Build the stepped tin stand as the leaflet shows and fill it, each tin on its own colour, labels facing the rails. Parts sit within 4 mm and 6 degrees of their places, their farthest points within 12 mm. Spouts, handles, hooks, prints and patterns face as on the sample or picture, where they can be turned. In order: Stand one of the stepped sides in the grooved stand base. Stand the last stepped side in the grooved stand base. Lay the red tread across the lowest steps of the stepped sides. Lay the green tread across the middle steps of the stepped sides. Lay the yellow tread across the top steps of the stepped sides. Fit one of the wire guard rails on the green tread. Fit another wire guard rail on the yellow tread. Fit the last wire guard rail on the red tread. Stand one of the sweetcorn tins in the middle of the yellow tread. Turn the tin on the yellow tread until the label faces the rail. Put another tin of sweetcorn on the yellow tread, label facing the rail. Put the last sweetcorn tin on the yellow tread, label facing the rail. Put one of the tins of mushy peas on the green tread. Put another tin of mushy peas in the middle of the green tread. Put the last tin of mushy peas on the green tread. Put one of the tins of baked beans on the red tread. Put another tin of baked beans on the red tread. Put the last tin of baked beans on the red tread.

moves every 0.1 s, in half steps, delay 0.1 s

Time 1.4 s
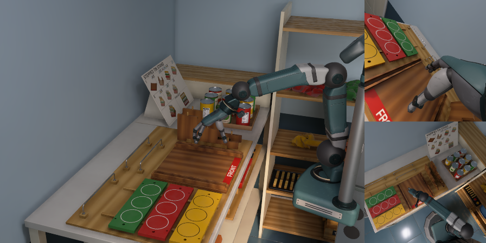C524 R529700648500600499400500500096t515488623i521606624m504606625e645631653

hold
R500498500
R500492500e500492500
R500484500e500484500
R500476500e500474500
R500470500e500468500
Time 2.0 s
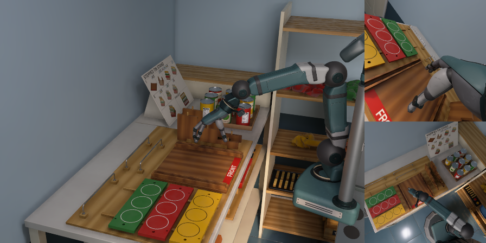C524 R529697648500600499400500500096t515488623i521606624m504606625e645629653

R500462500e500460500
R500456500e500456500
R500448500e502454501
R500446500e502456501
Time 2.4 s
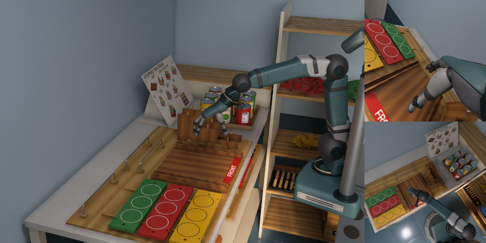C524 R529689648500600499400500500096t515488623i521606624m504606625e645620653

R500448500e502458501
R500454500e502458501
R502458501e500458500
R502458501e500458500
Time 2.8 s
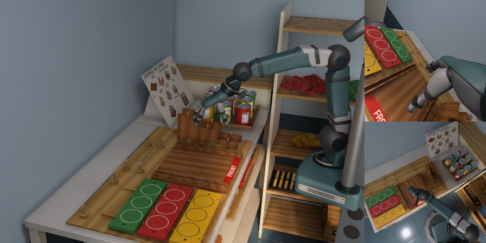C524 R529678648500600499400500500096t515488623i521606624m504606625e645611653

R500460500e500458500
R500458500e500458500
R500460500e500458500
R500460500e500458500
